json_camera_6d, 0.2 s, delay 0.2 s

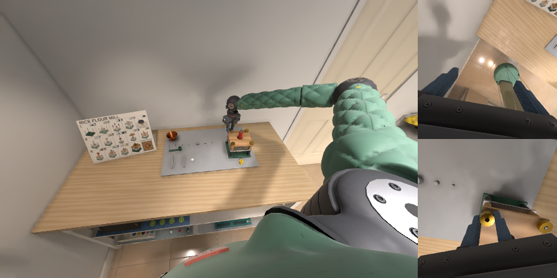R 148 -68 982, -1 71 71, 87 -34 35, 27. L -731 20 227, 0 71 71, 90 -31 31, 110. Base. Head -26 45. Camera 811, 0 -71 -71
{"right": {"position": [0.148, -0.068, 0.982], "rotation": [-0.485, -0.620, 0.616, 0.874, -0.339, 0.347], "gripper": 0.027}, "left": {"position": [-0.731, 0.020, 0.227], "rotation": [-0.441, -0.635, 0.635, 0.898, -0.310, 0.314], "gripper": 0.110}, "base": [0.000, 0.000, 0.000], "head": [-0.457, 0.779]}

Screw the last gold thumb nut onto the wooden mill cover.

{"right": {"position": [0.148, -0.067, 0.983], "rotation": [-0.485, -0.621, 0.616, 0.874, -0.339, 0.347], "gripper": 0.000}, "left": {"position": [-0.732, 0.020, 0.228], "rotation": [-0.441, -0.634, 0.635, 0.898, -0.310, 0.313], "gripper": 0.110}, "base": [0.000, 0.000, 0.000], "head": [-0.456, 0.779]}
